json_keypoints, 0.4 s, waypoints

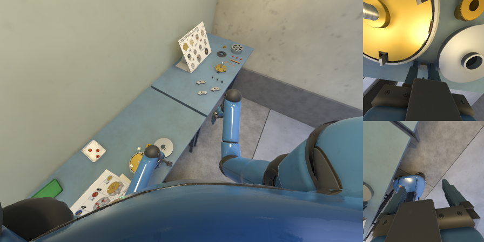R 475 -324 179, 0 0 -100, 0 -100 0, 94. L 318 98 21, 0 0 -100, 73 -69 0, 29. Base. Camera 97 -11 895, 50 -8 -86, -17 -99 0
{"right": {"points": [474.3, -323.5, 299.2, 474.6, -266.6, 179.1, 474.6, -380.6, 179.2]}, "left": {"points": [318.1, 97.8, 140.9, 335.7, 80.9, 20.9, 300.3, 114.6, 20.9]}, "base": [0.0, 0.0, 0.000]}

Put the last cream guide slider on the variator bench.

{"right": {"points": [474.4, -323.5, 299.1, 474.7, -266.6, 179.1, 474.7, -380.6, 179.2]}, "left": {"points": [318.2, 125.8, 213.1, 338.8, 112.2, 93.2, 297.9, 139.0, 93.1]}, "base": [-0.1, 0.1, 0.000]}
